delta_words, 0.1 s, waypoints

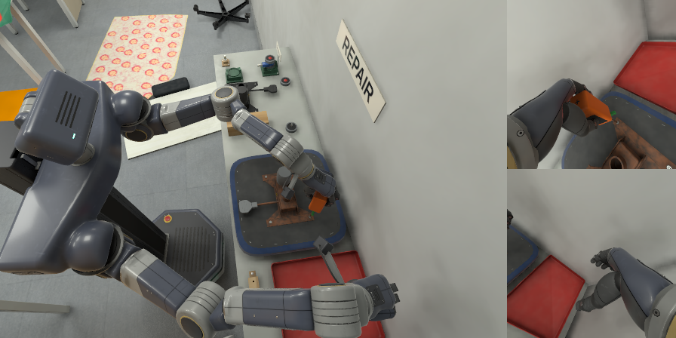R 219 663 56, 0 100 0, 97 0 24, 88, tips 15 -4 124, 21 99 126, 4 99 125, -12 99 122, -28 99 105. L 189 801 335, 4 100 -3, -95 5 30, 35, tips 10 -25 123, 21 -74 125, 4 -77 125, -12 -67 122, -27 -88 110. Base. Camera 1039, -2 87 49, 100 2 0

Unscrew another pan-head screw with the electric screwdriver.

R right 2 down 1 tipaway 0 close 1t500500500m500500500r500500500l500500500 L right 1 down 10 away 1 tipleft 1 close 14t507464485i499525493m500516496r500500500l500499500 B500500500
